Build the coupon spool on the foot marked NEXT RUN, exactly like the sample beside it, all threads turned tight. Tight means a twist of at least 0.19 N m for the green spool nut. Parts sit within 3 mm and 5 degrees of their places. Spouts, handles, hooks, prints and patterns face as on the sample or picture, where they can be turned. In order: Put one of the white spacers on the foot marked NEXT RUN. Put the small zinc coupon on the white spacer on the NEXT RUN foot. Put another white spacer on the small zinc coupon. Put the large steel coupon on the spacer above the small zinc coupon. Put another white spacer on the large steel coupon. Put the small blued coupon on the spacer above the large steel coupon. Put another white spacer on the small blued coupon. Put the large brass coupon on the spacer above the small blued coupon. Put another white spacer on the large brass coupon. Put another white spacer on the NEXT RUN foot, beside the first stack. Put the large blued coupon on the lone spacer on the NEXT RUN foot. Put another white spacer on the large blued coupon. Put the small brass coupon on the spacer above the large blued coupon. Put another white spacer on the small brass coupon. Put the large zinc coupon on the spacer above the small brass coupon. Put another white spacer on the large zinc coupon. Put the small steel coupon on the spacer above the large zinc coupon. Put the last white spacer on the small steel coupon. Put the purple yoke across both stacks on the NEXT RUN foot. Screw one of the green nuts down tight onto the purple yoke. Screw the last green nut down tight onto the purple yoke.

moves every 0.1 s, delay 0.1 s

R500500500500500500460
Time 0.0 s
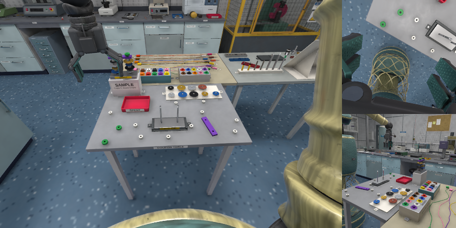C543 R446565366500600499596500527112e548466317

R506503503500500500460
R515507507500499500460
R527512513500498500500
R537517519500497500500e528507511
R542521521500497500460e532509513
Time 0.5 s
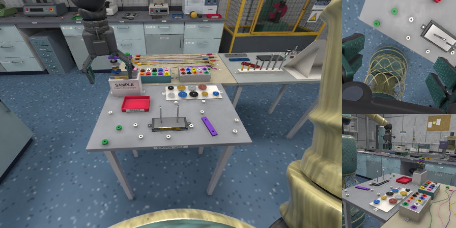C543 R455569370500600499596500529099e553466319

R543522522500497500460e532510512
R543522521500497500464e531510510
R543522521501497500500e531511510
R543522522501497499500e530511510
R542521521500497499500e529512509
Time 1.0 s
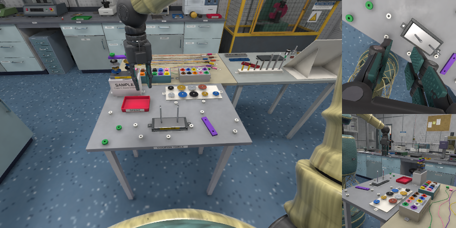C543 R478581381500600500594500535034e570472325

R542521521500497500500e529513508
R542522521501497500500e529514507
R543522521501497499500e528515507
R543522521500497499500
R542522522500497500500
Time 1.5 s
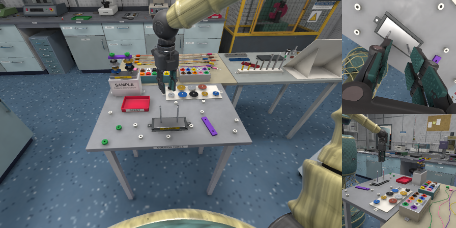C543 R501593392500600500592500540034e587479330

R543522522501497500500e527516506
R543521521501497499500e527517506
R542521521500497499500e526518506
R542523521500497499500e524519505
R542525521501497499500e523519505
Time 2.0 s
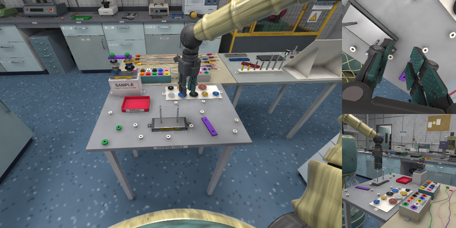C543 R524605404500600499589501546034e602489333

R539528519501497500500
R535534517500497500500
R528538514500497499500
R520540511501497499500e506520513
R510533506e504517512
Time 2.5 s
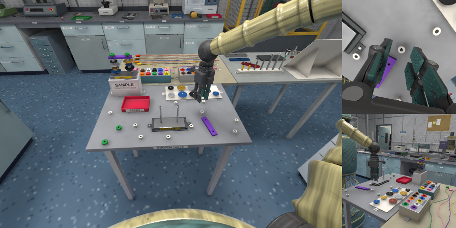C543 R543623413500600499586500551034e612500337

R504524501500498500500e500511509
R500512500e498504505
Re499501502
hold
R500500499
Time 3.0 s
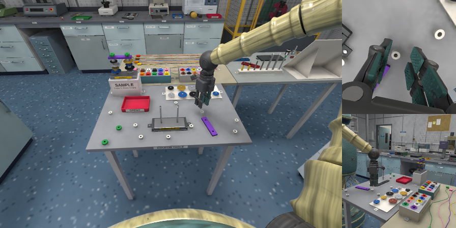C543 R545632414500600500585500553034e613506341

hold
hold
hold
R499498500
hold
hold
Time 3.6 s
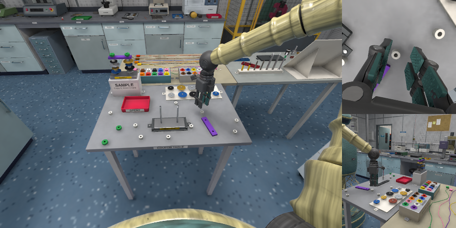C543 R545632414500600500585500553034e612506341

R499501499
R499506499
R499513498
R499517498501500500500
R498518499
R499516499e497508507
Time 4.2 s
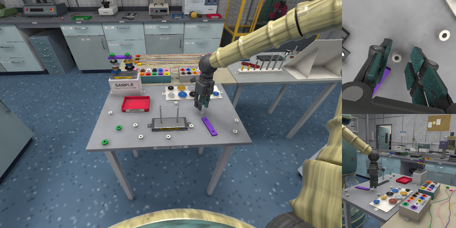C543 R545637413500600500585500553034e611507343

R499514500e499508506
R500509500
R500504500
hold
R499500499
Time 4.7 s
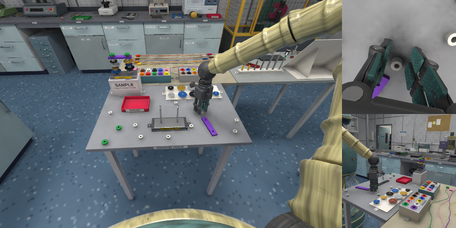C543 R545643413500600500585500553034e610510346

R499500500500500500476
hold
hold
R500499499
R500498499
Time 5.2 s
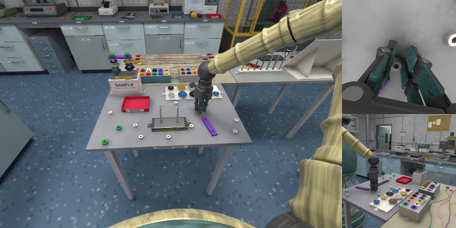C543 R544643413500600500585500553018e610510346

R500490500
R500479500500499500500
R499466499500493500500e511491487
R499457499500487500500e515491483
R498452499500483500500e515491482
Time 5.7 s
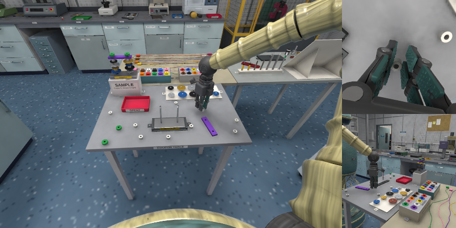C543 R545635413500600501583500556018e612507342

R496453497499482499500e512491484
R490455493500483499500e507490486
R483459489500483499500e503489489
R475464483500483500500
R468470480499482500500
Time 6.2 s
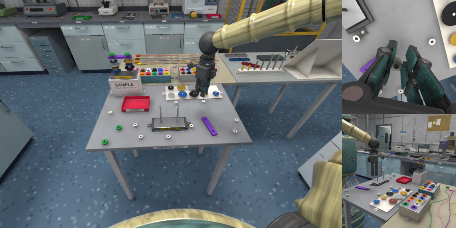C543 R540610410500600501561499579018e618501334

R464479477499482500500
R461485476500483500500e486492502
R460489474500483500500e486494504
R461491474499483500500e484495505
R464493477499483500500e484496506
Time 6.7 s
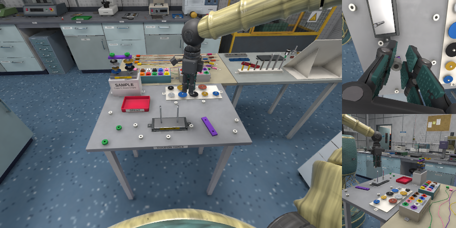C543 R521599398500600501532499595018e611495333

R468495480500482501500
R477498486500482501500
R486501491500484500500
R494502496500490500500
hold
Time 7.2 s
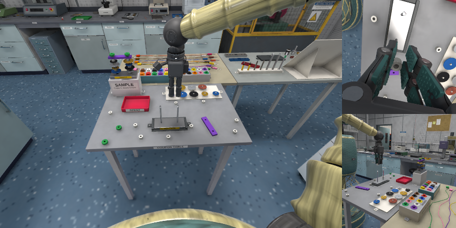C543 R507597389500600501500499600018e605494336

hold
hold
R501515499
R502528499499499500500e500510510
R502527500e500511511
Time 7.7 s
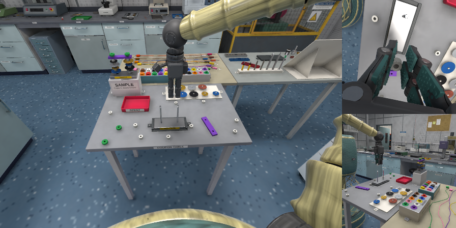C543 R507600389500600501497500600018e605495337

R501518500e499507507
R500509499
hold
hold
hold
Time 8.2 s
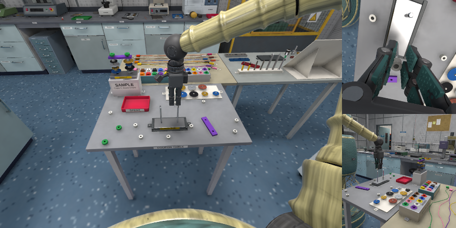C543 R507608389500600500496500600018e604498341

hold
R500500499
R500501499
R500503500
R499505500
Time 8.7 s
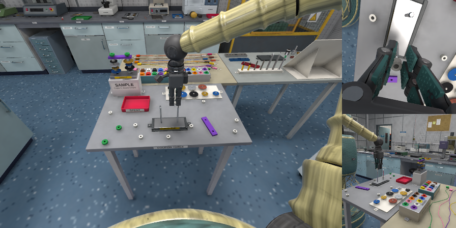C543 R507609389500600500496500600018e604498340

R499505500
R500505500
R500503500
hold
R499500499
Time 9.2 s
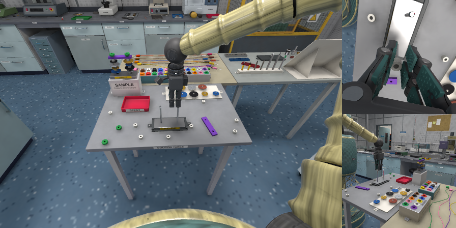C543 R507611389500600500496500600018e603499341

hold
hold
R500510500
R500522500
R500533500e493511513
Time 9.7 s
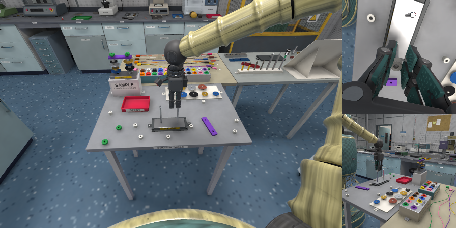C543 R507614389500600500496500600018e603499342

R500539500e492515516
R500539500e491514515
R499534500e491512513
R499525500501500500500e493509509
R500516499501500500516
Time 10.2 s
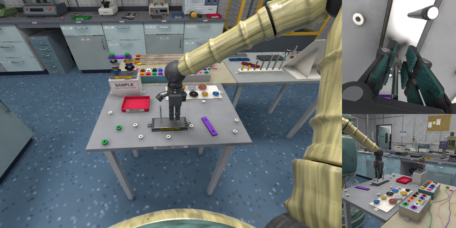C543 R507633389500600499496501600018e598506350

R500507500
hold
hold
R500498499
R500489499
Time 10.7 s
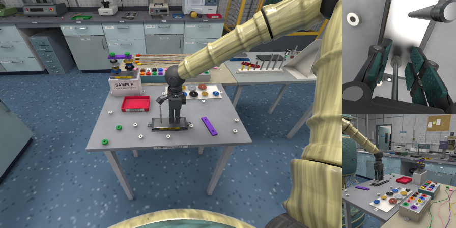C543 R507636389500600500496500600034e597507351

R500477499500500500518
R499463500e512488487
R500454501e514486484
R500451505e512486483
R499453511e507489487
